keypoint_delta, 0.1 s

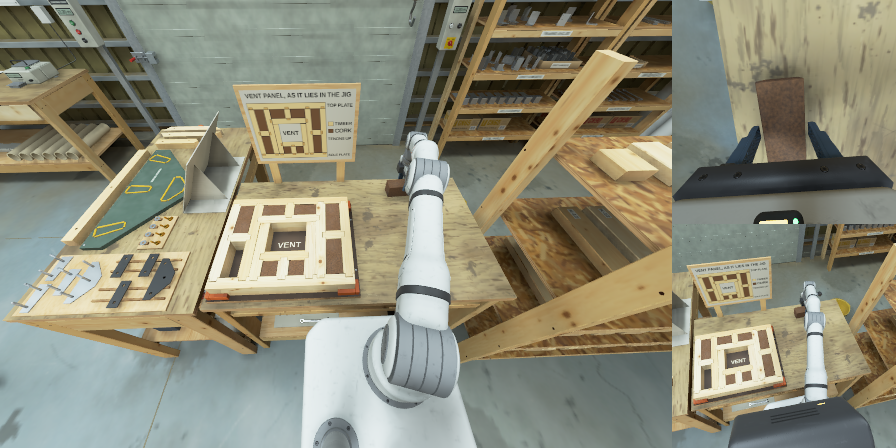R 317 719 809, 1 100 4, 10 4 -99, 67. Base. Head -2 52. Camera 779, 0 79 62, 100 0 0

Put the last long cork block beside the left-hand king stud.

R501498505498505490498497490 B500500500 E500499
